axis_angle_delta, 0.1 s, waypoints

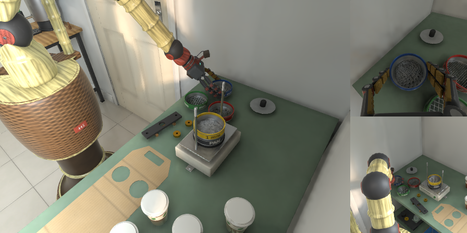R 566 520 34, 60 38 -70, 54 -84 0, 102. Base. Camera 943 -265 675, -47 56 -69, 81 59 -7

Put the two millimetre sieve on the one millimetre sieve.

position: 0.0 -2.0 4.8; rotation: 0.59 0.03 -0.81 0.4; gripper: 9.1
base: 0.0 -0.1 0.0
